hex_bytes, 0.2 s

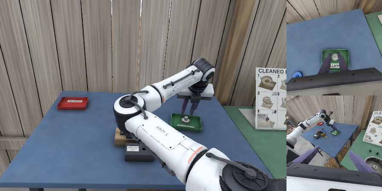R 559 272 398, -63 54 56, 77 33 54, 128. L 217 463 763, 2 90 43, 100 0 -4, 27. Camera 520, 3 46 89, 100 -6 0

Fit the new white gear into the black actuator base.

8008008008008008000007CE80786E800800800C9F
